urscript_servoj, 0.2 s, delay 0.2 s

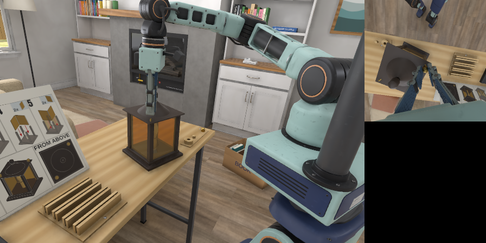R joints 17 76 99 108 106 -94 -142, 392 283 1027, 1 1 -100, -82 58 0, 18. Torso joints 405. Base. Camera -228 571 1277, 77 -51 -39, -52 -85 8
servoj([0.2930, 1.3239, 1.7265, 1.8775, 1.8472, -1.6339, -2.4837])
rq_move(222)
set_torso([0.405])
set_base([0.000, 0.000, 0.0000])

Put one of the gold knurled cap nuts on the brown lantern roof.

servoj([0.2929, 1.3439, 1.7144, 1.8878, 1.8250, -1.6265, -2.4779])
rq_move(237)
